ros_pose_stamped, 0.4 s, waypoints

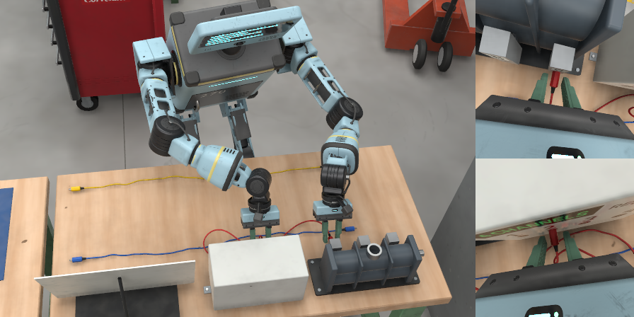R 719 -83 71, 50 -9 -86, -17 -99 1, 33. L 759 135 71, 48 -11 -87, -19 -98 2, 28. Base. Camera 1615 -511 1677, -60 22 -77, 31 95 3
right_pose: {position: {x: 0.7192, y: -0.0829, z: 0.0706}, orientation: {x: 0.961, y: -0.082, z: 0.263, w: 0.026}}
right_gripper: {position: 0.0334}
left_pose: {position: {x: 0.7588, y: 0.1349, z: 0.0711}, orientation: {x: 0.963, y: -0.088, z: 0.253, w: 0.034}}
left_gripper: {position: 0.0277}
base: {forward: 0.0000, left: 0.0000, turn_left: 0.000}

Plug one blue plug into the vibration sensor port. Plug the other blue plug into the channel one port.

right_pose: {position: {x: 0.7173, y: -0.0823, z: 0.0726}, orientation: {x: 0.962, y: -0.086, z: 0.257, w: 0.023}}
right_gripper: {position: 0.0397}
left_pose: {position: {x: 0.7569, y: 0.1356, z: 0.0711}, orientation: {x: 0.963, y: -0.088, z: 0.252, w: 0.033}}
left_gripper: {position: 0.0397}
base: {forward: 0.0001, left: 0.0004, turn_left: 0.000}
